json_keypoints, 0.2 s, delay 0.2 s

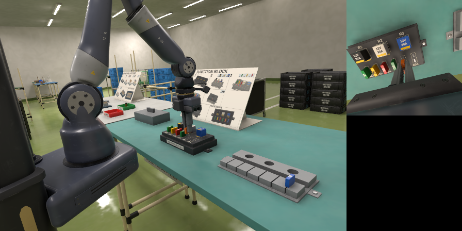R 340 -196 929, 0 -1 -100, -40 -92 1, 7. Base. Camera -303 -529 1173, 83 50 -25, 50 -86 -9
{"arm": {"points": [340.5, -195.2, 1048.6, 345.6, -183.2, 928.5, 334.7, -208.4, 928.7]}, "base": [0.0, 0.0, 0.000]}

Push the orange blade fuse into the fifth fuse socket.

{"arm": {"points": [340.8, -194.7, 1045.5, 344.7, -185.8, 925.4, 336.5, -204.6, 925.5]}, "base": [0.1, 0.0, 0.000]}
